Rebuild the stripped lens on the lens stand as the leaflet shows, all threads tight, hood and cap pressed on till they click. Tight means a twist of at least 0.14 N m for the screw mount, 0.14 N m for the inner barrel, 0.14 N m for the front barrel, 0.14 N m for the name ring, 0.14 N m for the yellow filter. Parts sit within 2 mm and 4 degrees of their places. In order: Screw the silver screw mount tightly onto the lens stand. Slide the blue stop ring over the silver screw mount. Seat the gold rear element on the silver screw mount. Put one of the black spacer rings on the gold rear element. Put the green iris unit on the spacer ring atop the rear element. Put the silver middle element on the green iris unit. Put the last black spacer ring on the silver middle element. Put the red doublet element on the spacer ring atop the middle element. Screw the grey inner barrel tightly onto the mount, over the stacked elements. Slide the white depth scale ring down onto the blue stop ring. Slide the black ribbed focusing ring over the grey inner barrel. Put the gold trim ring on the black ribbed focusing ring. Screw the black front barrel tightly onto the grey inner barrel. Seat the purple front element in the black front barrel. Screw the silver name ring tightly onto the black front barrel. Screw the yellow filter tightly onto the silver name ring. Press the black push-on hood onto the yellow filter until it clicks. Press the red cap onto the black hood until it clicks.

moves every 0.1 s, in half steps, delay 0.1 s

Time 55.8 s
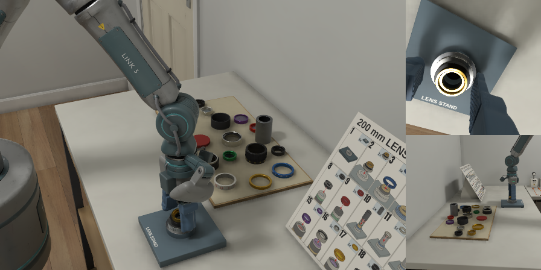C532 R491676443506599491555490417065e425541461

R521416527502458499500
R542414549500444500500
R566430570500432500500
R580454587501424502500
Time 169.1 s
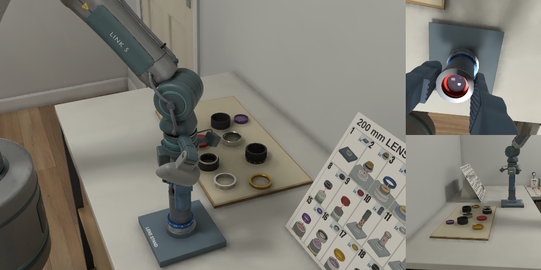C532 R489663444500600500525500403044e419536461

hold
hold
hold
R497494503
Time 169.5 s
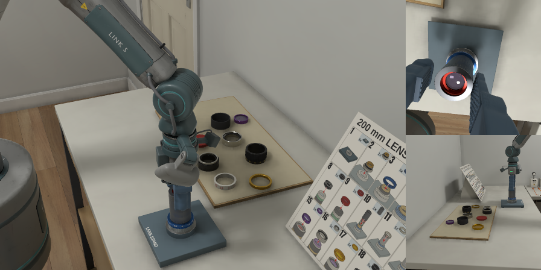C532 R489663443500600500524500403054e418536461

R497482500
R498464501500498500500
R504446507500492500500
R511438522498484501511
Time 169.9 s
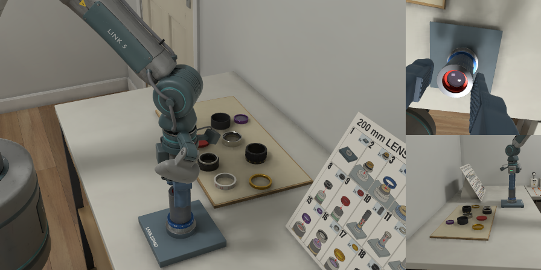C532 R489660443500600500525500403054e417535461

R533456551498474501500
R555484579499466498500
R566518599499458498500
R568538600499452498500
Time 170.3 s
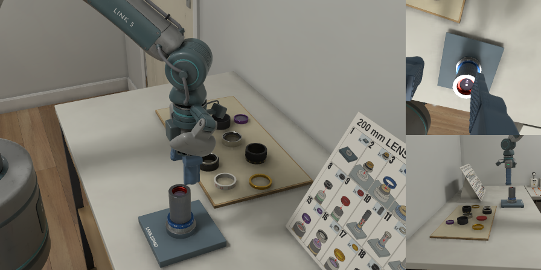C532 R495652452500600499540499408065e417535466

R566552599499450498500
R564560596497450497500
R560566591499450496500
R553568583500450494500
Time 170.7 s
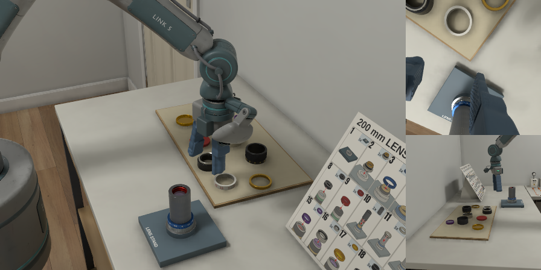C532 R509661472501600497568498427065e429543474

R546564569502454496500
R536558554500460497500
R523548536500468497500
R511538519500478497500
